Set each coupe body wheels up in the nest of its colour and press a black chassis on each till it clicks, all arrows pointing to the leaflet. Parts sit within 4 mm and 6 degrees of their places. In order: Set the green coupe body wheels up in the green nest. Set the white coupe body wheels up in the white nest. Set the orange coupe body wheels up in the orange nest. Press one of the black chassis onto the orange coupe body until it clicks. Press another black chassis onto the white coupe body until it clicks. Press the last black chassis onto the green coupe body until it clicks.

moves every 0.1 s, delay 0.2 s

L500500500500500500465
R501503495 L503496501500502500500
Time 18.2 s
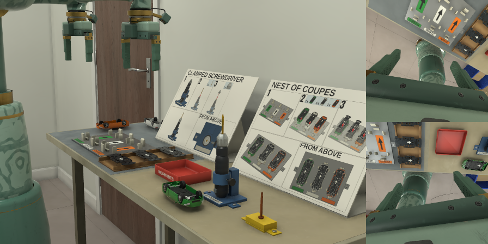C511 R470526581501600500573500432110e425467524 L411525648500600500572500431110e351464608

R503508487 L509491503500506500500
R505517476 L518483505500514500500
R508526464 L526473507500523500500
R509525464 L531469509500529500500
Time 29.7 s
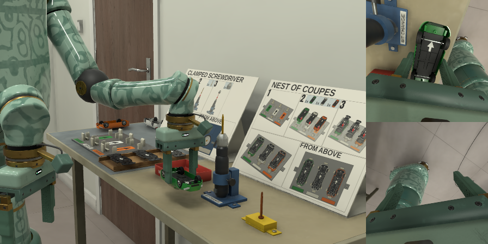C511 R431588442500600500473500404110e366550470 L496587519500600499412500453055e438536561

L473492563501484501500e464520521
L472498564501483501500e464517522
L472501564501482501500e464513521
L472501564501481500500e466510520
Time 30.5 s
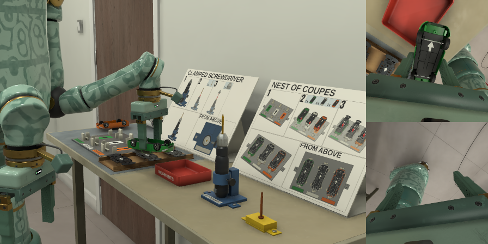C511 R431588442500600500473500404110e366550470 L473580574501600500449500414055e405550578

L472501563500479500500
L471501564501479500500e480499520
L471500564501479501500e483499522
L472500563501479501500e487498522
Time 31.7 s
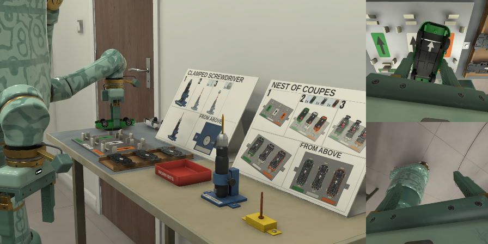C511 R431588442500600500473500404110e366550470 L437582658500600499536499407055e388545609

L480500544501491500500
L488499528501495500500
L494499513501498501500
hold
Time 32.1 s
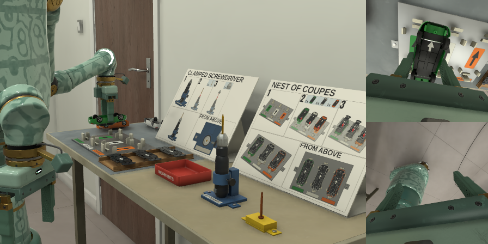C511 R431588442500600500473500404110e366550470 L429582678501600500548499412055e388541620

hold
hold
hold
L494506503500499500500
L489513506499498500500
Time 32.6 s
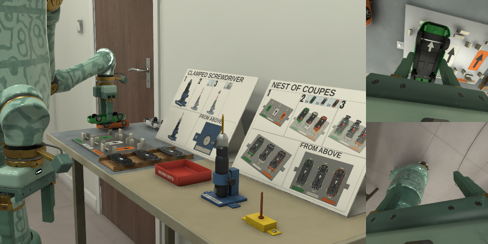C511 R431588442500600500473500404110e366550470 L429582679500600500549500413055e388541621

L488518506
L490521505500499500500
L494519502
L498515500
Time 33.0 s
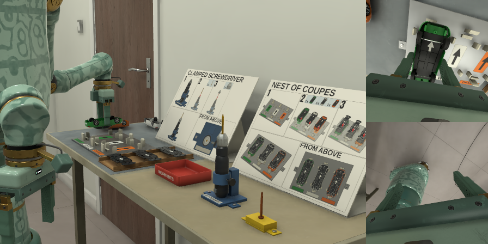C511 R431588442500600500473500404110e366550470 L425588681500600499550499414055e386540621

L500512500
L500510500
L500506499
hold
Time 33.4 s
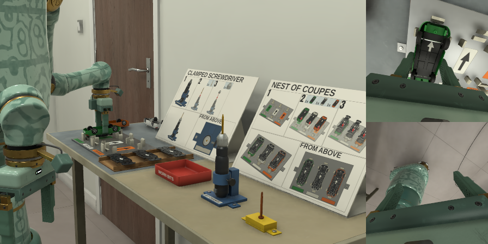C511 R431588442500600500473500404110e366550470 L424595682500600499551500414055e386540620

hold
L500502500500500500519
hold
hold
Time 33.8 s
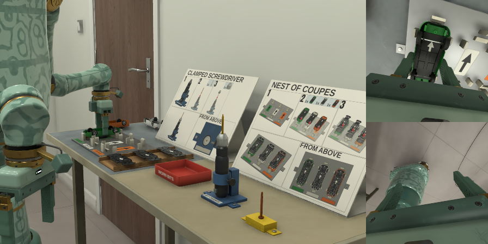C511 R431588442500600500473500404110e366550470 L424596682500600499551500414056e386540620

hold
L499495499
L499487500e502501498
L500475500
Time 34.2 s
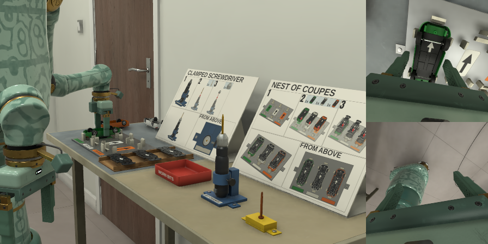C511 R431588442500600500473500404110e366550470 L424596682500600500551500414074e386540620

L501463500
L500462500
L500471500500500500500
L500483500
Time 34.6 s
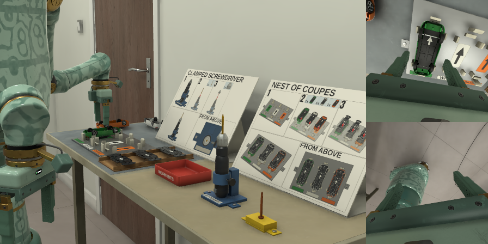C511 R431588442500600500473500404110e366550470 L424582682500600500551500414074e386540621

hold
hold
hold
hold
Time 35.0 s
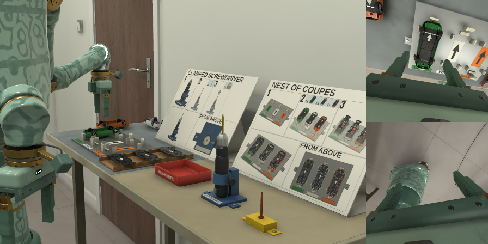C511 R431588442500600500473500404110e366550470 L424578682500600500551500414074e386539622

B500501500
B498505500
B496510500
B493514500
B491519500
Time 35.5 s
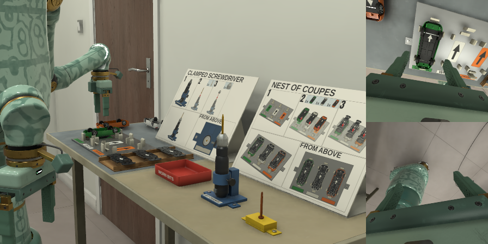C511 R430588444500600500473500404110e366550473 L423577684500600500551500414074e386539624

B490524500
B489527500
L500500501 B487530499
B485533499
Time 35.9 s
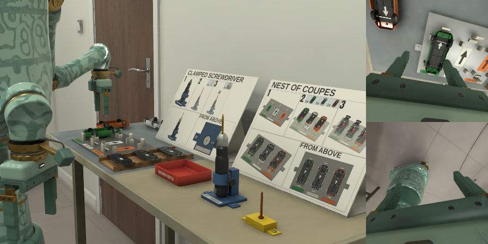C511 R429588453500600500473500404110e365550480 L422578693500600500551500414074e385539632

B485535500
B485536500
B484537500
B484537500
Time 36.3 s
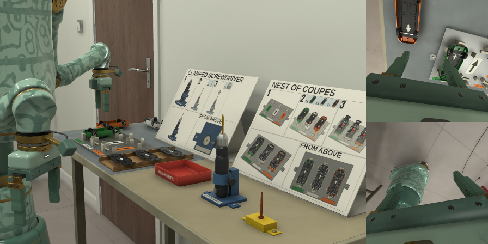C511 R427588471500600500473500404110e362550500 L420577711500600500551500414074e382539652

B484537500
B485535499
B486533499
B487530500
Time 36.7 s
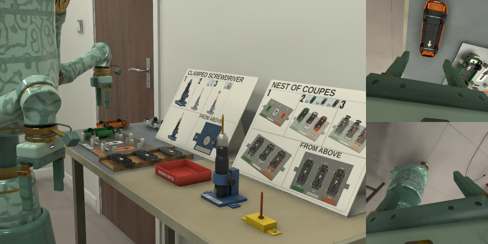C511 R424588489500600500473500404110e360550518 L418578729500600500550500414074e380539670

B488527500
B490523500
B492519500
B494514500
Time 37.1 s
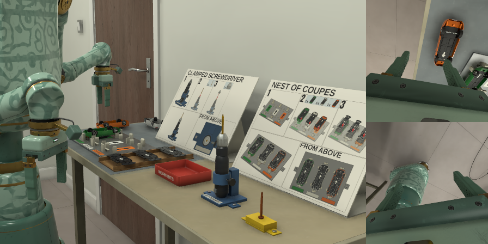C511 R422588502500600500473500404110e358550531 L416578742500600500550500414074e379539683

B496509500
R500500499 B498504500
hold
hold
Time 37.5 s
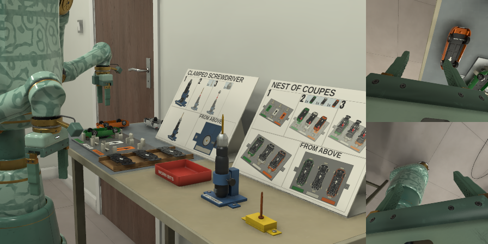C511 R422588507500600500473500404110e357550536 L415578747500600500550500414074e378539688

L510500498500506500500
L522501497500513500500
L536501495500523500500
L546501492500533500500
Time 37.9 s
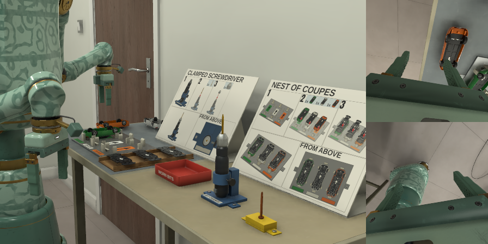C511 R422588507500600500473500404110e357550536 L420578746500600500542500409074e380539688

L546502492500537500500e521496511
L543501493500538500500e521495511
L542501493500538500500e520494512
L541501493500538499500e521493512
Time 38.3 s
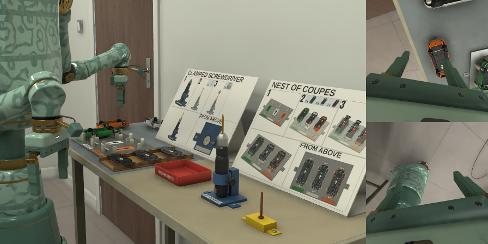C511 R422588507500600500473500404110e357550536 L440579742499600500488500401074e389537694

L541501493500539499500e523491511
L542501492500538500500e525490511
L545501492500537500500e530489510
L547501492500536499500
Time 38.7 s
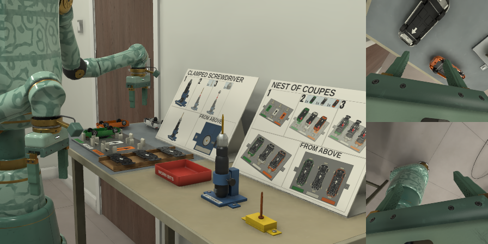C511 R422588507500600500473500404110e357550536 L458579739499600500435499424074e399533699

L539501494500527499500
L527500496500517499500
L514499498500508499500
hold
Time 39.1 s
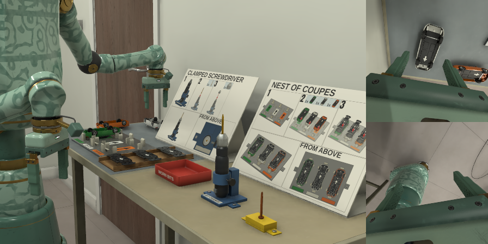C511 R422588507500600500473500404110e357550536 L475580736499600500410499457074e412528702

hold
L496506500
L493513501
L489522503500498500500
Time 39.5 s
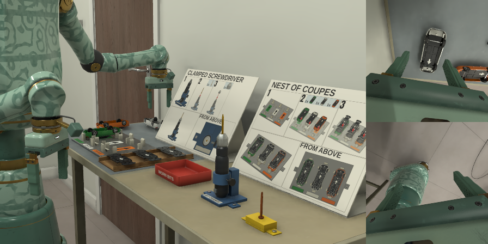C511 R422588507500600500473500404110e357550536 L476581736500600500409500459074e412528701

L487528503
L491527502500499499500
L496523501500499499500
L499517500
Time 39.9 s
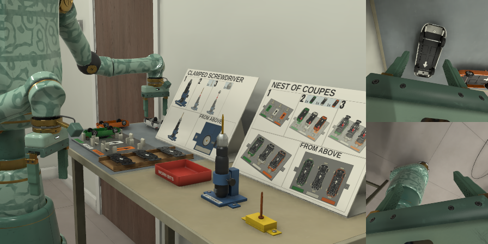C511 R422588507500600500473500404110e357550536 L471592737500600500410500457074e409530700

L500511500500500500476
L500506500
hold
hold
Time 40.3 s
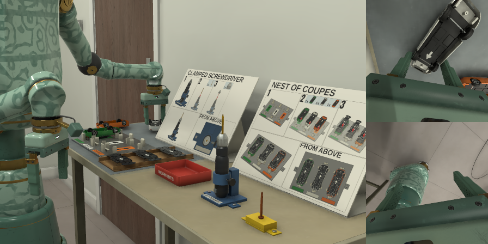C511 R422588507500600500473500404110e357550536 L471598737500600500410500457061e410530700

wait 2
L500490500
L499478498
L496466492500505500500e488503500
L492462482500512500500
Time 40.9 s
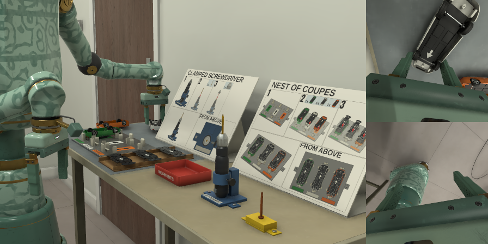C511 R422588507500600500473500404110e357550536 L471596737500600500410500457060e410530700

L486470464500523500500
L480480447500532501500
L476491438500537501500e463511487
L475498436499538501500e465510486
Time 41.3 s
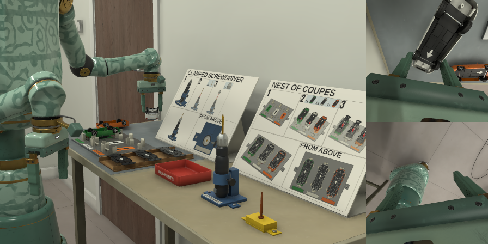C511 R422588507500600500473500404110e357550536 L468582728501600500403501475059e401533699

L475501436499538501500e468507487
L475502437499538501500e471504488
L475502436499537501500e475503488
L475502436499536501500e479503488
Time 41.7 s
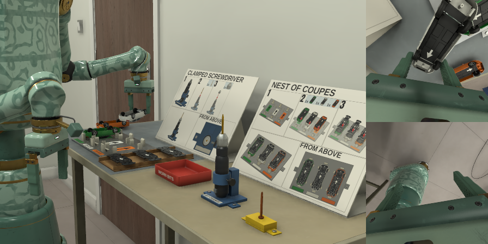C511 R422588507500600500473500404110e357550536 L455581698501600501408500538059e382537692

L475501437499533501500e482503487
L477501441499528501500e486504487
L482501454499519500500
L488500470499511500500
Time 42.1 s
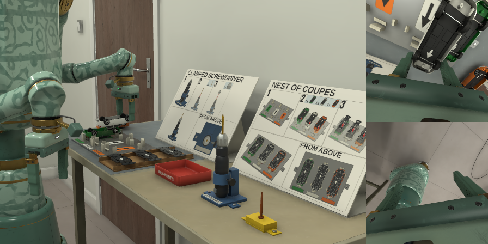C511 R422588507500600500473500404110e357550536 L445581674500600501435499576059e375538688

L494499485
L498500496499502501500
hold
L500499500500500500500
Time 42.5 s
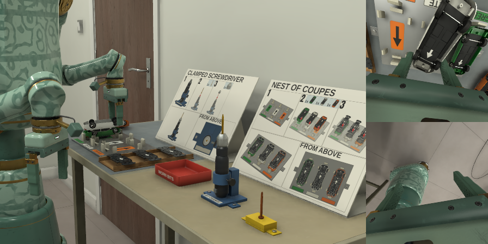C511 R422588507500600500473500404110e357550536 L440582659500600500451500587059e373539685

L500499501500499500500
L504503506499493501500
L508507511499486501500e504504494
L511512515498481502500e505506492
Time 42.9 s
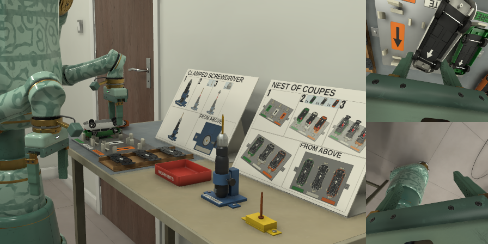C511 R422588507500600500473500404110e357550536 L440582660500600500451500587059e373539685

L513515517498480502500e506505493
L508514511499487501500e503503494
L502512504e499502496
L500510500
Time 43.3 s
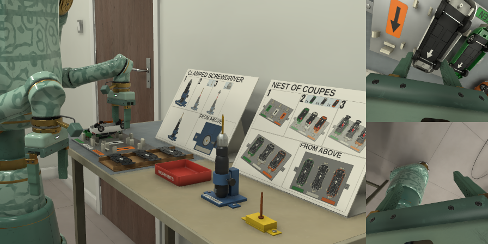C511 R422588507500600500473500404110e357550536 L445588666498600496428501570059e375541682

L500509499
L500509500
L500508500
hold
